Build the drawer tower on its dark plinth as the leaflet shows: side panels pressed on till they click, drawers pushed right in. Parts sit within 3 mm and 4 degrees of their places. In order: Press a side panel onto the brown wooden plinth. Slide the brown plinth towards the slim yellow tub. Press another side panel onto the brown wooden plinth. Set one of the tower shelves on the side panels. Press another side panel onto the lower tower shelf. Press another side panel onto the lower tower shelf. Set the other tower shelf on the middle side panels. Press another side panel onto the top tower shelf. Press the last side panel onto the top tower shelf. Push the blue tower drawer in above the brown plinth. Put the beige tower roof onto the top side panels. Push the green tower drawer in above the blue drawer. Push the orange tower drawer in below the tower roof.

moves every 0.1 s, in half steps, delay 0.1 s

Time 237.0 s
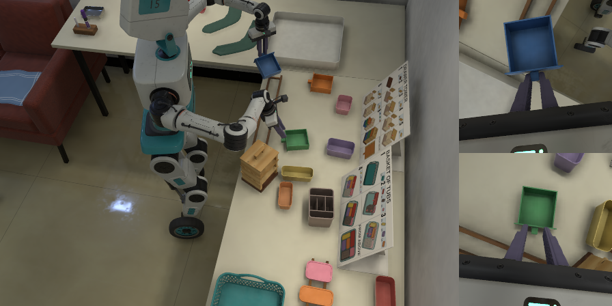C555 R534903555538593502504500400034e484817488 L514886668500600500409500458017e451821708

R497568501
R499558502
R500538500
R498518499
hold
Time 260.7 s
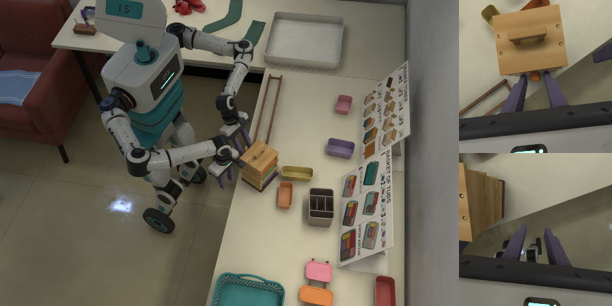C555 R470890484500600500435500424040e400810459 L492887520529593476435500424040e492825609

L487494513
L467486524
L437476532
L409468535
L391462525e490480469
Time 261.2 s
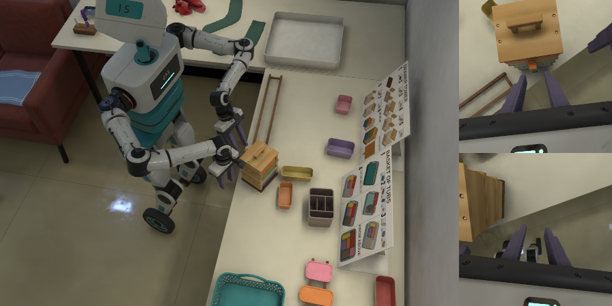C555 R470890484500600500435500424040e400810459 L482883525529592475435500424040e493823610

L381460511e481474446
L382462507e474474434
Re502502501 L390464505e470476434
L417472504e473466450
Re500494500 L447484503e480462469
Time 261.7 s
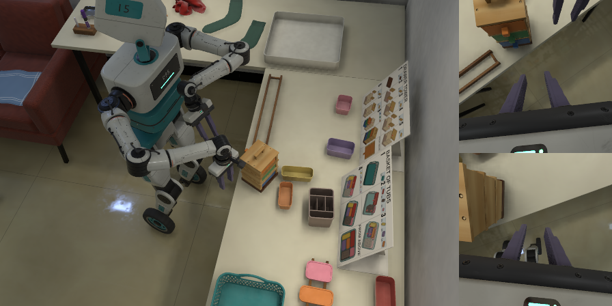C555 R470890484500600500435500424040e401810459 L451872529529592475435500424040e486815595

L474494502e490476486
hold
hold
hold
hold
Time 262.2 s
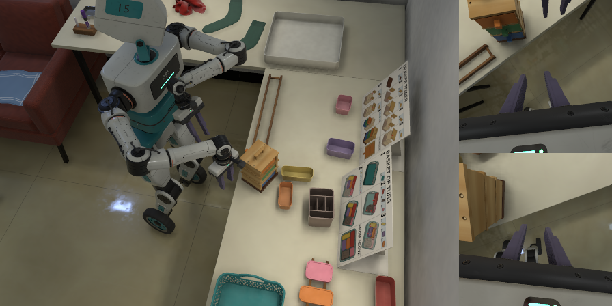C555 R470890484500600500435500424040e401809459 L446871529529592476435500424040e485812593

hold
hold
hold
hold
hold
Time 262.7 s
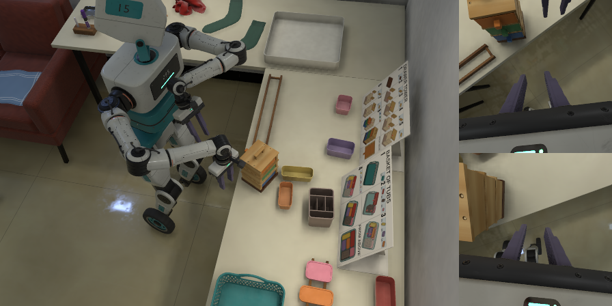C555 R470890484500600500435500424040e401809459 L446871529529593476435500424040e485812593

hold
hold
hold
hold
hold
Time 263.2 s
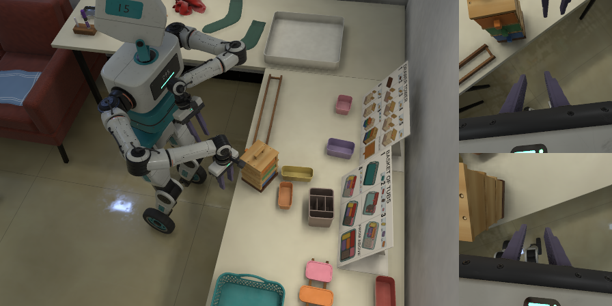C555 R470890484500600500435500424040e401809459 L446871529529593476435500424040e485812593

done
